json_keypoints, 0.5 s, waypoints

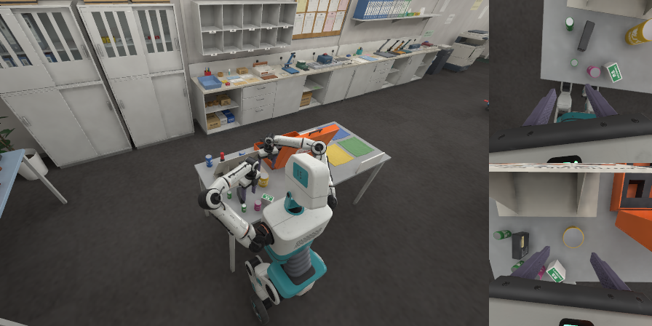R 514 -145 204, -1 0 -100, -15 -99 0, 100. L 325 110 253, 0 0 -100, 27 -96 0, 72. Base. Camera -322 537 1228, 63 -38 -68, -49 -87 3
{"right": {"points": [514.9, -145.2, 324.4, 523.3, -85.8, 204.3, 504.8, -204.4, 204.4]}, "left": {"points": [325.2, 110.1, 372.9, 337.7, 66.1, 252.8, 313.3, 154.8, 253.0]}, "base": [0.0, 0.0, 0.000]}

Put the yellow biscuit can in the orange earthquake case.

{"right": {"points": [533.7, -155.0, 260.8, 545.2, -95.9, 140.9, 522.3, -213.7, 140.8]}, "left": {"points": [326.0, 91.5, 338.1, 341.5, 48.0, 218.2, 311.4, 134.9, 218.0]}}
